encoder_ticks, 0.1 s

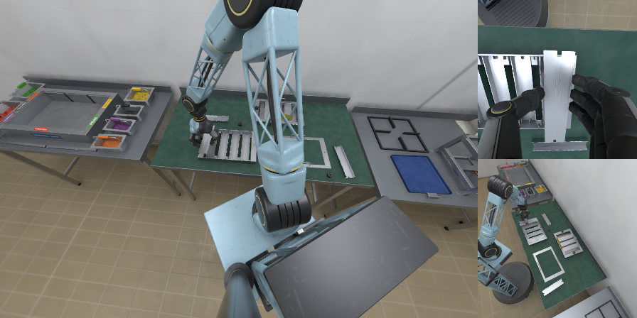R joints 13 31 27 122 -23 33 -26, 585 98 102, -3 3 -100, 55 83 1, 46, tips 0 -35 176, 30 33 178, 0 33 178, -30 34 178. Torso joints 551. Base. Camera 1 173 837, 46 -23 -86, -44 -90 0
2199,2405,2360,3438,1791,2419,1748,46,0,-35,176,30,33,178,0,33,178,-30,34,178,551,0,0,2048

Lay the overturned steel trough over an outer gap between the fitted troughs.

2246,2405,2360,3465,1782,2401,1691,30,0,-27,174,30,29,177,0,27,177,-30,30,177,551,0,0,2048
